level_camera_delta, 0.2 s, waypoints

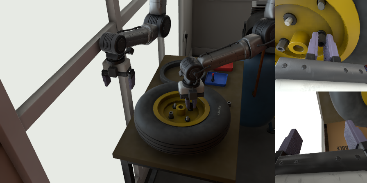R -128 585 870, 0 100 0, 94 0 -33, 94. L 154 720 874, 0 100 0, 100 0 3, 16. Camera 837, -6 59 81, 100 10 0

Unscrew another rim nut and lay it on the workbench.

R501500500 L501500500500437500484
